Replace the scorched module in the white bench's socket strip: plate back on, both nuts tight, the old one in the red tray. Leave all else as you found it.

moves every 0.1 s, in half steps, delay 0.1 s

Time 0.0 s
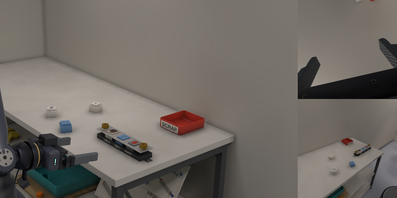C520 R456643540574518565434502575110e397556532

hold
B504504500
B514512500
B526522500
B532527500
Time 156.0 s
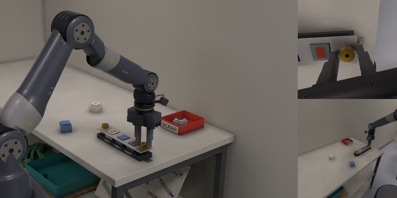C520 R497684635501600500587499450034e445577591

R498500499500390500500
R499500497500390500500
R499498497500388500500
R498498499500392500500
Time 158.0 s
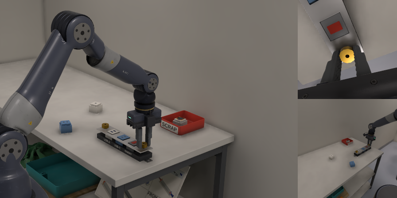C520 R497684635501600501589498545024e445577591

R499498497500610500500
R499498497500608500500
R499498497500610500500
R499498497500610500500
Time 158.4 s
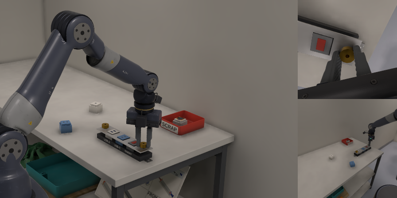C520 R497684635502600501593499464024e445577591

R499498497500612500500
R499498497500610500500
R499498497500612500500
R499498497500610500500
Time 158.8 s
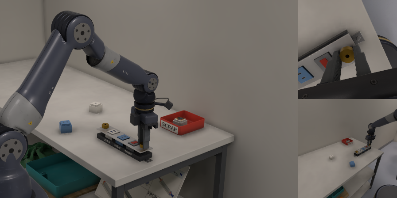C520 R497684635501600500535500406024e445577591

R499498497500608500500
R499498497500610500500
R499498497500612500500
R499498497500612500500
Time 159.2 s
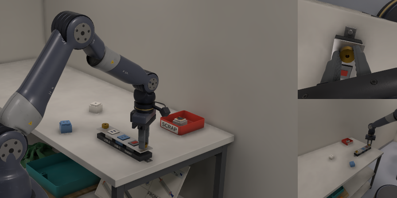C520 R497684635501600500455501410024e445577591

R499498497500608500500
R499498497500610500500
R499498497500610500500
R499498497500610500500
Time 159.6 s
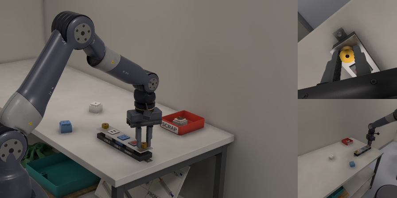C520 R497684635501600500407501463024e445577591

R499498497500612500500
R499498497500602500500
R499498497500562500500
R499498497500522500500
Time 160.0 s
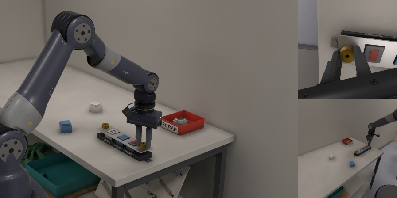C520 R497684635501600501415500552024e445577591

hold
hold
R499498497500452500510
R499498497500406500500
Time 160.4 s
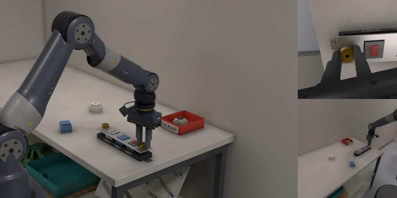C520 R497684635501600501420500560024e445577591

R499498497500390500500
R498498499500392500500
R498498499500388500500
R500498500500390500500
